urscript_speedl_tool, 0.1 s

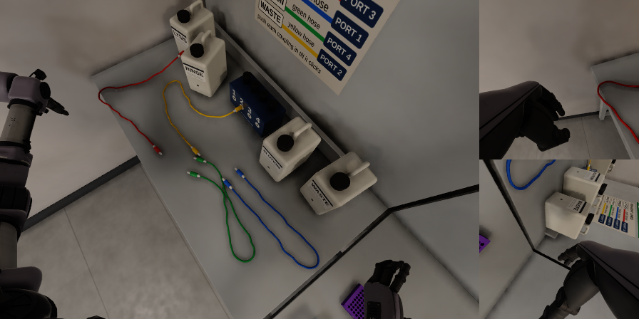R 376 587 -97, 93 33 13, -17 9 98, 96, tips 15 -12 123, 26 105 124, 5 106 125, -16 106 122, -40 102 103. L -624 645 448, 26 97 2, 80 -21 -56, 23, tips 15 -28 124, 22 -66 125, 5 -66 125, -11 -40 66, -27 -37 59. Base. Head 18 68. Camera 1615, 0 93 38, 100 0 0

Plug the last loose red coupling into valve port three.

speedl(in_tool([0.000, 0.000, 0.000, 0.00, 0.00, 0.00]), a=5) # right
rq_move(0) # right
set_thumb([0.000, 0.000, 0.000]) # right
set_index([0.000, 0.000, 0.000]) # right
set_middle([0.000, 0.000, 0.000]) # right
set_ring([0.000, 0.000, 0.000]) # right
set_little([0.000, 0.000, 0.000]) # right
speedl(in_tool([0.080, 0.160, 0.062, -0.01, -0.22, 1.28]), a=5) # left
rq_move(192) # left
set_thumb([0.000, 0.000, 0.000]) # left
set_index([0.000, 0.000, 0.000]) # left
set_middle([0.000, 0.000, 0.000]) # left
set_ring([0.000, 0.000, 0.000]) # left
set_little([0.000, 0.000, 0.000]) # left
set_base([0.000, 0.000, 0.00])
set_head([0.00, 0.00])
